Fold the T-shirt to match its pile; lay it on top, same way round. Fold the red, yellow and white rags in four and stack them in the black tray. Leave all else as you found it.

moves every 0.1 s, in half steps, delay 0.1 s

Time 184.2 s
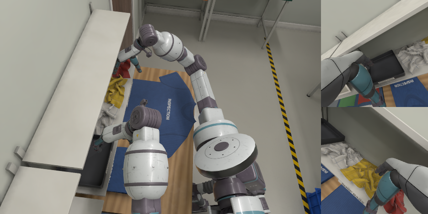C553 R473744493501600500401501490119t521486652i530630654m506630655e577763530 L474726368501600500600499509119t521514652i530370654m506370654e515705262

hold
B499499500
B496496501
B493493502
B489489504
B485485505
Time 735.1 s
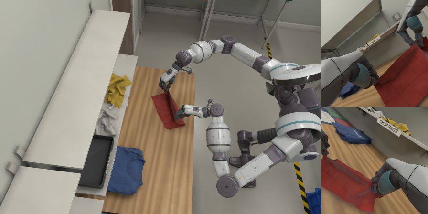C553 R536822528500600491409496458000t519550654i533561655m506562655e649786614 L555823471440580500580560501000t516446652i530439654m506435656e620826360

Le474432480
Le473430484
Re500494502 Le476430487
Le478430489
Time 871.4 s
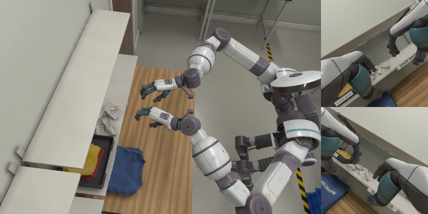C553 R504758453444582492418443488060t521518653i530598654m505598655e611739561 L500758416446582519577557473060t522482653i530402654m506402655e622762315

R451518464e474512453 L453518463500498500500
R452518475e478514460 L454520475
R454518484e483512467 L456516486
R458520488 L459516493
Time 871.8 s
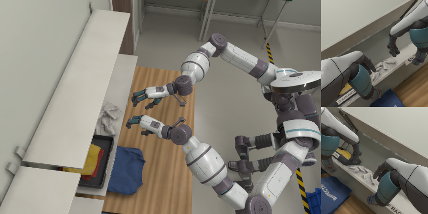C553 R494762445444582492418443488060t521518653i530598654m505598655e606742551 L490763409446582519578557474060t522482653i530402654m506402655e620764316

R459516491 L460514495
R459520493 L462518496
R459518493 L460518495
R460520495 L462518498
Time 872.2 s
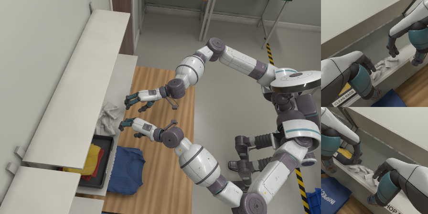C553 R485766443444582492419443488060t521518653i530598654m505598655e603745545 L482766407446582519578557474060t522482653i530402654m506402655e617765320

R462518498e491508477 L463518500
R467516499 L467514501
R473512500 L473512502
R479512501 L482510500
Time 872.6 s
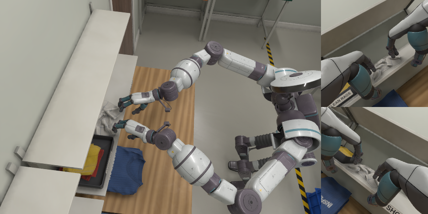C553 R477770443444582492419443488060t521518653i530598654m505598655e601747541 L474770407446582519578557474060t522482653i530402654m506402655e613766324

R485508501 L487506501
L494504501
R498500500
hold
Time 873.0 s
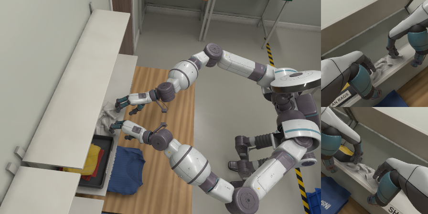C553 R474771443443582492419443488060t521518653i530598654m505598655e600749540 L472771407446582519578557474060t522482653i530402654m506402655e612767325

hold
L498500500
hold
hold
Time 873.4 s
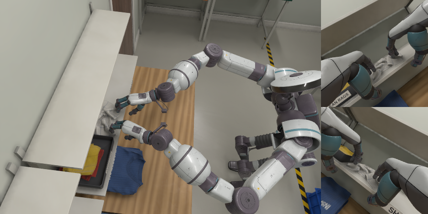C553 R474771443443582492419443488060t521518653i530598654m505598655e600749540 L471771407446582518578557474060t522482653i530402654m506402655e612767325

R502500502
hold
hold
hold
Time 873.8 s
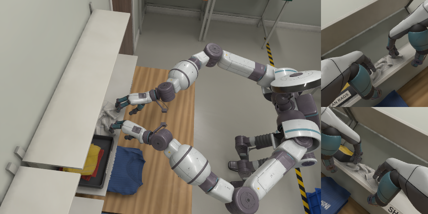C553 R474771443443582492419443488060t521518653i530598654m505598655e600749540 L471771407446582518578557474060t522482653i530402654m506402655e612767325

R496502499 L498504502
R492506498t500499500i500501500m500501500 L493506503t500501500m500499500
R490512500 L489510504
R487514501 L485512505i500499500
R487516501t500499500 L485516505
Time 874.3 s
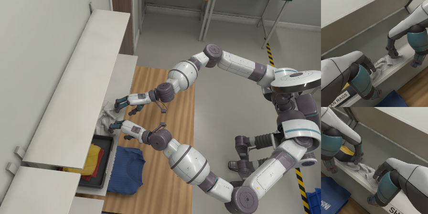C553 R472773443443582492419443488061t521517653i530599654m505599655e600750539 L470772408446582519578557474061t521483653i530402654m506401655e611768327

R490516500 L489516504
R492514500 L493514503
R496510501 L496512501
R498508500e500498500 L498510500e500500500
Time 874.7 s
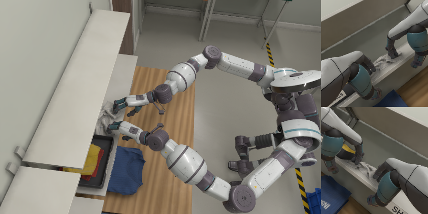C553 R470776443443582492419443488062t521517653i530599654m505599655e599752538 L468776409446582519578557474062t521483653i530401654m506401655e610769328

R500508500 L500510500e500496498
L500506500
R500502500 L500504500
hold
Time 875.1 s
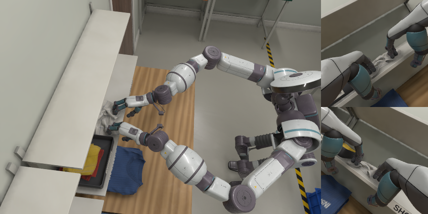C553 R470777443443582492419443488062t521517653i530599654m505599655e599752538 L467778409446582518578557474062t521483653i530401654m506401655e610769328

R500502500
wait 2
R500502500m501500500 L500502500
R500504500 L500504500
hold
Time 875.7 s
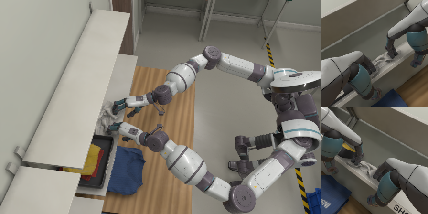C553 R470778443443582492419443488062t521517653i530599654m506600655e599752538 L468778409446582518578557474062t521483653i530401654m506401655e610769328

Rm500500499
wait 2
Rm500499500
hold
Ri499501500 L498502502
Rm500498500
R498502500
L500502500
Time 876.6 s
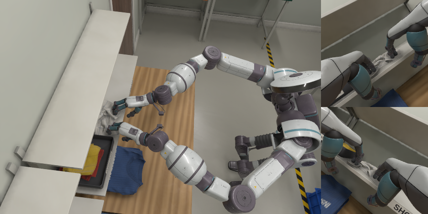C553 R470778443443582492419442488063t521517653i529600654m506600654e599752538 L467778409445582518577558474062t521483653i530401654m506400655e610769328

Rm500498501
Lm500500499
R500504500 L500504500
R500506500i501500500 L498506500
hold
Lm500502500
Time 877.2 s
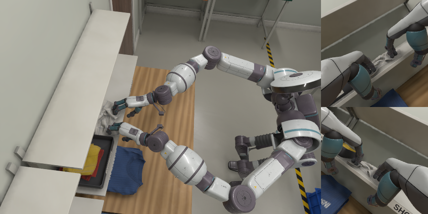C553 R471778443443582492419442488063t521517653i530600654m506600655e599753538 L468778409445582519577558474063t521483653i530400654m506399654e610769328

hold
Rm500497499 Lm501502501
Li500500501
L498506500
R498506500 L498508502m500502500
hold
L498508502i500501499m499503500
hold
Rm500496499
hold
Rt500502500i500498500m500498500 L498508500t500499500i500501500
R498504500m500499500 L500506500t500497500m500501500
R500504498t501507499i499496500m500498500 L502504500t500493499i500504500m500503499
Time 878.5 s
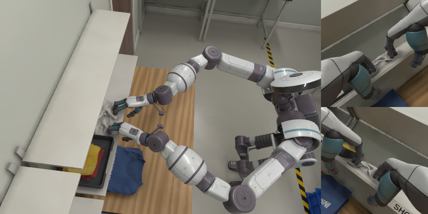C553 R471778443443582492419442488062t521517653i530599654m506600654e599753538 L468778409445581518577558474062t522483653i530401654m505399655e610770327

R507504497t500502500i500497500m500497500 L506504499t500498500i500503500m500501500
R513502497t500502500i500498500m500499500 L513502499t500496500i500503500m500503500
R519502498t500508500i500493500m500496500 L519502498t500490499i500508499m500505499
R521500497t500502500i500497500m500497500 L519502498t500498500i500503500m500503500
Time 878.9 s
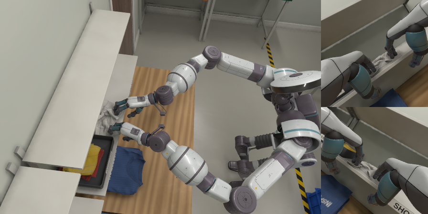C553 R473778442443582492419442488056t522522653i530597655m506600654e599753540 L470778409445582519577558474053t522476653i530404654m505401654e612770326

R521500497t500502500i500495500m500495500e507490514 L519502498t500500501i500504500m500505500
R521502497t500501500i500495500m500495500 L521502499t500501501i500503501m500504501
R519500496 L519502498m500505500
R515502497t500503500i500495500m500495500 L515502499t500497500i500504500m500505500
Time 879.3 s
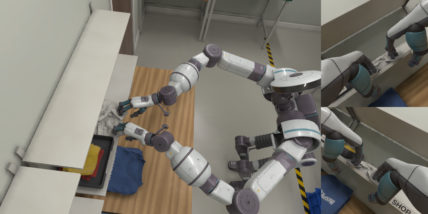C553 R478777442443582492419442488048t522525653i530593655m506595654e600751542 L475777409445581518577558474049t522475654i530407655m505405655e614770323

R509502498i500495500m500495500 L508502500t500497500i500505500m500506500
R502502498t500503500i500495500m500495500 L504502501t500496500i500506500m500506500
R498502498t500503500i500495500m500495500 Li500505500m500506500
R496502499t500503500i500494500m500495500 L496504501t500496500i500505500m500507500
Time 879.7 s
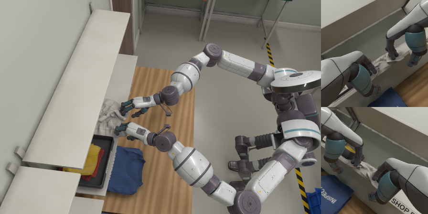C553 R480777441443582492419442488043t522528653i530590655m506592655e601751543 L476777409445581519577558474042t522472654i530411655m505408655e615770322

R496502499t500503500m500494500 L494504501i500504500m500507499
R494502501t500503500i500495500m500494500 L494504501t500495499i500505499m501504499
R492502500t500504500m500494499 L494504501t500499500i500503500
Ri500495499m500494499 L493504503t500497500i500505500
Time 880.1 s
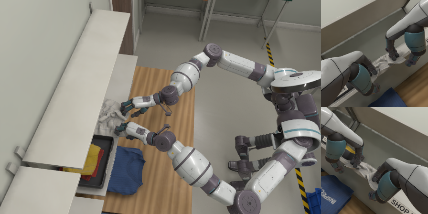C553 R479776441443582492419442488033t522532653i530584655m506587655e600751542 L476776409445581519577558474033t522467653i530416655m506412655e614770323

R494504501t499504500m500494499 L493502503t500497499i500503499m500503499
R494504501t499504500i500495500 Lt500490498i500507498m500505499
R494504499t500504500m500495500 L493504503t499499500i500504500m500503500
R494502499t501506498i500496499m500497499 L494502501t499499501m500505501
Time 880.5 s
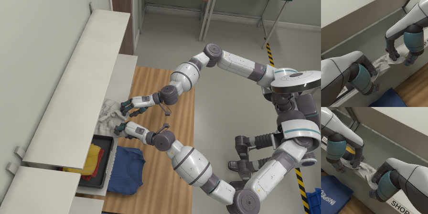C553 R478775441443582492419442488025t521536653i530580655m506583654e600751542 L475776409445582519577558474024t522461652i530420654m506415654e614770323

R492504500t502516496i500489497m500493498 L494502501t500500501i500503500m500504500
R492504500t502523493i500484495m501490497 L494502501t500497500i500505500m500505500
R494502499 L494504501t500496500m500506500
R494504499t501511496i499491497m500493498 L494502501t500496500i500504500
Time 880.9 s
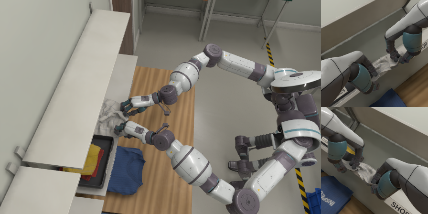C553 R477775441443582492419442488002t523551649i530570652m506577653e600751541 L474775409445582519577558474019t522461653i529424655m506419655e613769324

R494504499t501511496i499490497m500494499 L494502501t500496500i500504500m500506499
R494502499 L496502501t500496500i500504500m500507499
R496500499t502512496m500495499 L498500502t500496500
R498500500t502513495i500488496m500495498 L498500502t500496500i500504500m500503500
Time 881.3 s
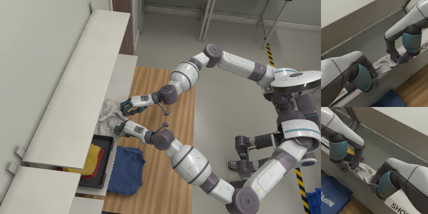C553 R477774441443582492419442488000t522551650i529570653m506573653e600750540 L474774410445582519577558474008t522456653i529429655m506425655e613769324

R498498500t502514495m500495498 L498498502t500496500i500506500m500500499
R498496500 Lt500496500
Rm500495499 L500498500t500496500i500507500
Ri499487495 L500498500t500496500i500507499
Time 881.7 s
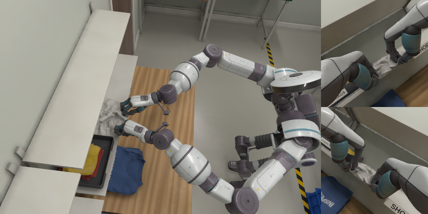C553 R477773441443582492419443488000t522552650i530570653m506572653e600750540 L474774410446582518578557474003t522452654i529433656m506425654e612769325

Rt501515494m501495498 Lt500495500
Rm501495498 Lt500493499
Lt500490497i500509497m500502500
Lt502481493i499516494m500505498
Lt503472488i499521491m500508497
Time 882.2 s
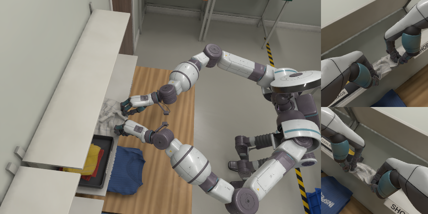C553 R477773441443582492419443488000t522551650i529570653m506571653e600750540 L474773410446582518578557474001t521451654i530435656m506426654e612769325

Rm500495498 Li499521491
hold
hold
Ri500486495
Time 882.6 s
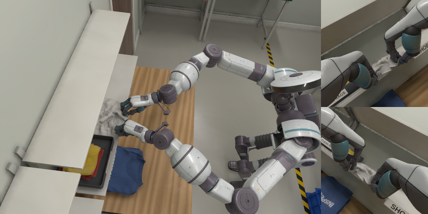C553 R477773441443582492419443488000t522551650i529570654m506571653e600750540 L474773410446582518578557474000t518450653i525434656m506432652e612768325

hold
R500498500t502516494 L500498500
R502494500 L502494500
R506486501m500495498e505484505 L506488499
R510482502 L509484498
R513476505500502500500 L511476498
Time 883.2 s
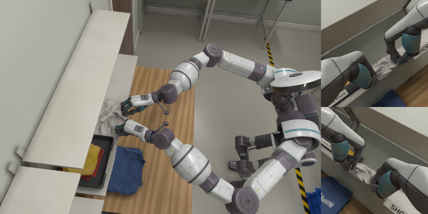C553 R477772441443582492419443488000t522551651i530570654m506571653e601748541 L474772410446582518578557474000t518449653i525434656m506432652e613768324

R515474507 L513474497e508482492
R515474507 L515474497
R517474508 L515474497
R517472508500502500500 L517472498
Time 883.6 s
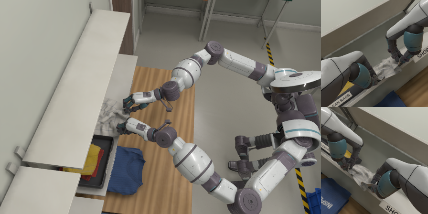C553 R481766442443582492419443489000t522551651i530570654m506571653e602745543 L477766409446582518578558474000t518449653i525434656m506432652e614764323

R518470510e510478512 L517472498
R521472509500502500500e510478512 L517472498
R520470511e511478515 L519470498
R520472513 L521470497
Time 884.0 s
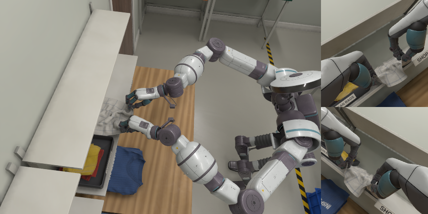C553 R484761444443582493419442490000t522551651i530570654m506571653e604742546 L480761409446582518578557474000t518449653i525434656m506432652e615763322

R521470515500502500500 L521470497
R523472515 L521472497500498500500
R525470516m501495498 L521470497
R525468518500502498500 L521470497500498498500
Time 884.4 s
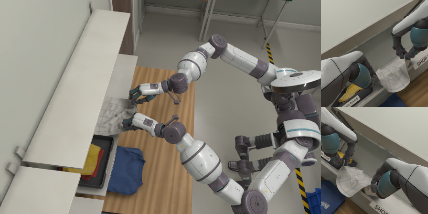C553 R489753448443582494419442491000t522551651i530570654m506571653e607738551 L486754408445582518578558474000t518449653i525434656m506432652e618760319

R527468518 L523470497500498498500
R525472516500502500500e515480518 L523472499500498500500
R523476515e515482518 L521474499500498500500
R518480512e511484513 L515480497
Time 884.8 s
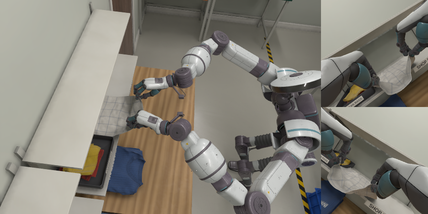C553 R495747451443582494419442492000t522551651i530570654m506571653e610734555 L490747408445582518578558476000t518449653i525434656m506432652e619758318

R512486509 L511486498500498500500
R505494505 L506494499
hold
hold
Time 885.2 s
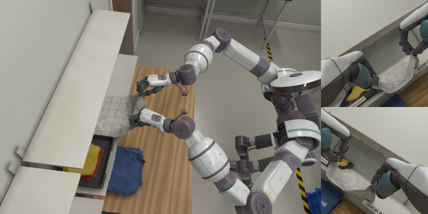C553 R497745453443582494419442492000t522551651i530570654m506571653e611733556 L493744407445582517578558477000t518449653i525434656m506432652e620757318

hold
hold
hold
hold
R505494503500502500500 L504496499
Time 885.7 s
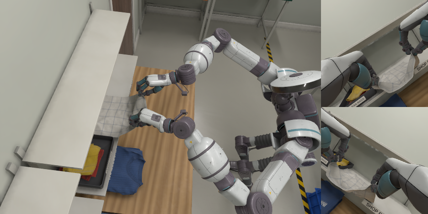C553 R497745453443582494419442492000t522551651i530570654m506571653e611733556 L492745407445582517578558477000t518449653i525434656m506432652e620757318

R509490504 L509490498
R517482508 L516482500500498500500
R524478513500502500500e505494507 L522476501e507484495
R529472517e515482516 L526472504500498500500
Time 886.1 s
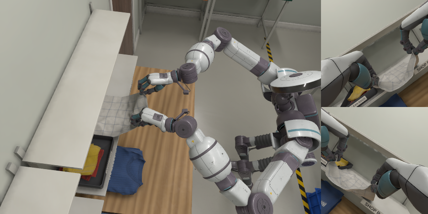C553 R500741455443582495419442494000t522551651i530570654m506571653e612731558 L495741407445582516579557477000t518449653i525434656m506432652e621756317

R531472519500502500500 L530472505
R532472522 L530474505498498500500
R532476522500502498500 L530474505
R532478522500502498500 L531476509500498500500
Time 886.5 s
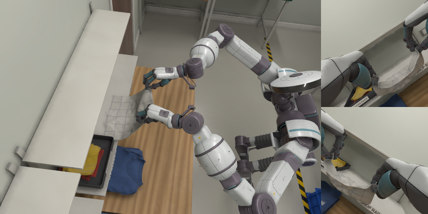C553 R506736459442582496419442494000t522551651i530570654m506571653e615729562 L501736408444582515579558478000t518449653i525434656m506432652e622754316

R533478526 L533478507
R536478524500502500500e525482526 L533478509500498500500
R537478527 L535478510
R539478527 L538478515500498498500e507482497
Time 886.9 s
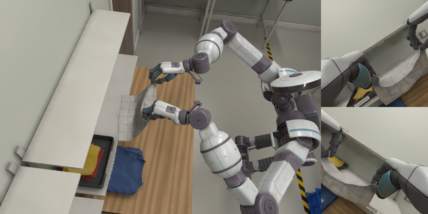C553 R515731465442582497419442496000t522551651i530570654m506571653e621725569 L509731410444582515579558479000t518449653i525434656m506432652e624752315

R538480531500502498500 L537480517e506478499
R538482531 L536484522
R538488533 L536486524
R535490535 L535488526500498500500
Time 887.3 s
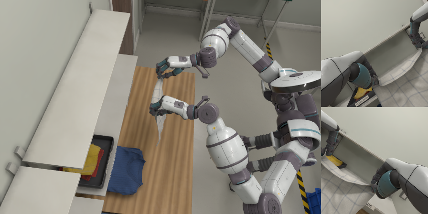C553 R522727471442582497418442496000t522551651i530570654m506571653e625724574 L516727414444582515579557480000t518449653i525434656m506432652e625749315

R533492536500502500500 L533494528
R533496536e529500533 L532498530
R531500538e531500534 L530500531
R528502539500502498500 L529502535
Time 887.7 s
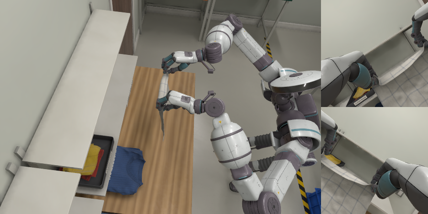C553 R530726480442581498419442497000t522551651i530570654m506571653e633725584 L524726421444582514579558481000t518449653i525434656m506432652e624747316

R528504541e521522533 L528502539498498500500
R527506543e515538534 L526506541
R525510545 L525508543
R521510542 L521510542
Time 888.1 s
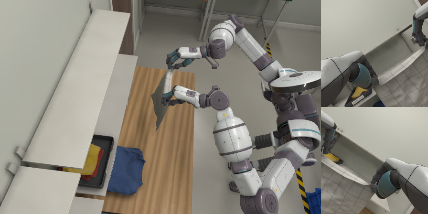C553 R535727488443582498418442498000t522551651i530570654m506571653e636729590 L529727429444582513580558481000t518449653i525434656m506432652e622746319

R519508535500502500500 L519510535500498500500e488486518
R515510526 L514508528e492490510
R508508518 L510506519
R502504511 L504504509
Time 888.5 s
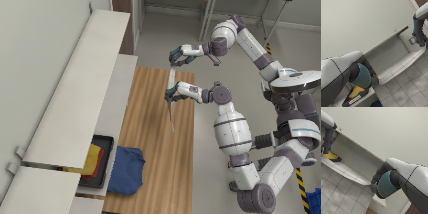C553 R539729496442582498418442498000t522551651i530570654m506571653e642733597 L533729436444582513580558482000t518449653i525434656m506432652e618744323

hold
R500500498 L500500500
hold
hold
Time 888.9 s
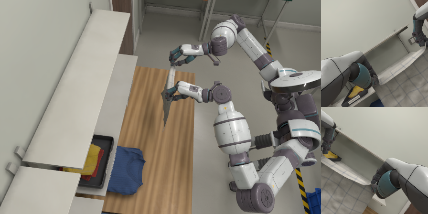C553 R539729496443582498418443498000t522551651i530570654m506571653e642733597 L533729437444582512580557482000t518449653i525434656m506432652e618744323

L500500500
hold
hold
hold
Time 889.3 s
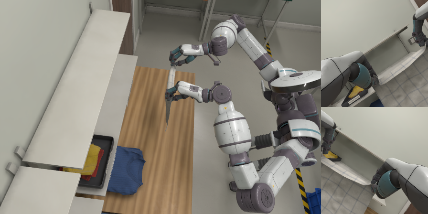C553 R539729496443582498418443498000t522551651i530570654m506571653e642733597 L533729437444582513580557482000t518449653i525434656m506432652e618744323

hold
hold
hold
hold
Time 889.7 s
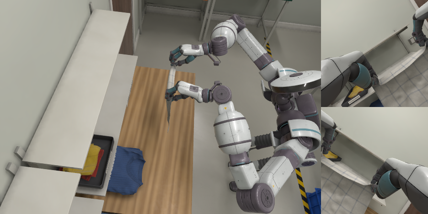C553 R539729496443582498418443498000t522551651i530570654m506571653e642733597 L533729437444582513580557482000t518449653i525434656m506432652e618744323

hold
hold
hold
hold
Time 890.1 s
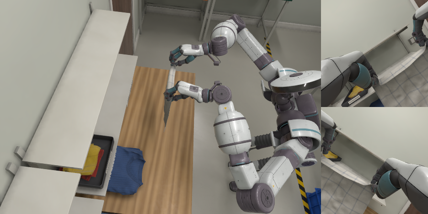C553 R539729496443582498418443498000t522551651i530570654m506571653e642733597 L533729437444582513580557482000t518449653i525434656m506432652e618744323

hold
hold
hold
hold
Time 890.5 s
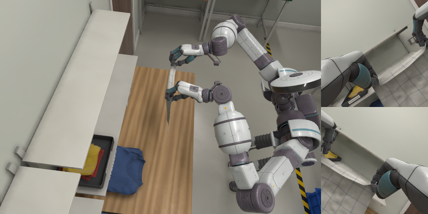C553 R539729496443582498418443498000t522551651i530570654m506571653e642733597 L533729437444582513580557482000t518449653i525434656m506432652e618744323

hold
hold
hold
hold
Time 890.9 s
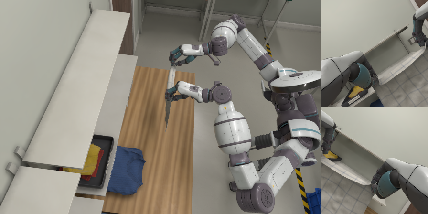C553 R539729496443582498418443498000t522551651i530570654m506571653e642733597 L533729437444582513580557482000t518449653i525434656m506432652e618744323

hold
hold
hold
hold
